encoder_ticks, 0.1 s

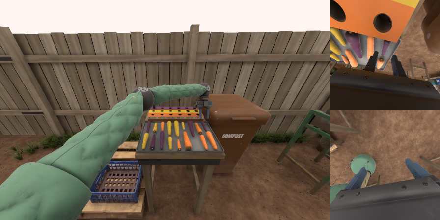R joints 34 126 -26 124 122 -85 14, 425 -605 295, 0 0 -100, 0 -100 0, 110. L joints 95 3 -101 50 -55 100 -121, 895 -120 73, -47 -10 -87, 21 -98 0, 38. Torso joints 510. Base. Head 12 27. Camera 149 14 499, 87 19 -46, 21 -98 -1
2440,3485,1757,3457,3435,1083,2205,110,3128,2083,899,2612,1424,3187,667,38,510,0,0,2048,2187,2356

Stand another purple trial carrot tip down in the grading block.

2440,3484,1757,3456,3434,1083,2205,110,3113,2081,895,2608,1415,3176,661,38,510,0,0,2048,2186,2357
